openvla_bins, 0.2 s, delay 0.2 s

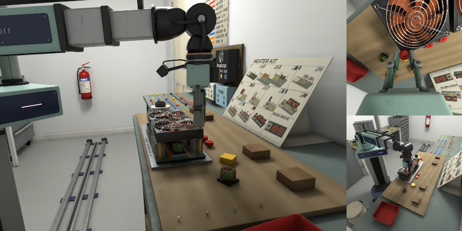R 67 8 588, 3 97 24, 23 -24 94, 24. Base. Camera 276, -3 -97 -24

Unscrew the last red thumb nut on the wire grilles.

128 128 128 131 214 149 103 128 128 128
